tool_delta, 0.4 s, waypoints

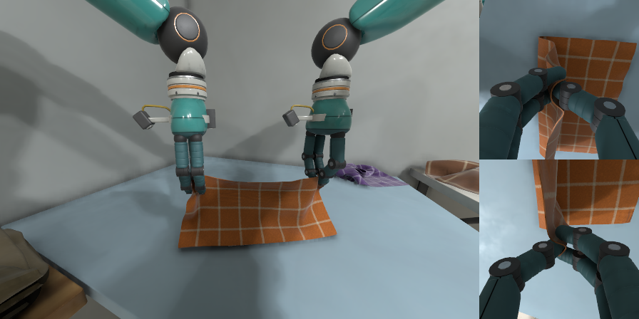R 164 118 300, 1 100 -5, -16 5 99, 0, tips 0 -2 145, 12 5 147, -12 3 147. L -81 121 269, 2 100 -5, -14 5 99, 0, tips 0 -3 143, 12 -1 146, -12 -5 147. Base. Head -5 15. Camera 188, 0 26 97, 100 0 0

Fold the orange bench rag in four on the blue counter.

R500534521515501500500t500527481i500477486m500476487 L500530521514501500500t500477483i500520488m500524486 B500500500
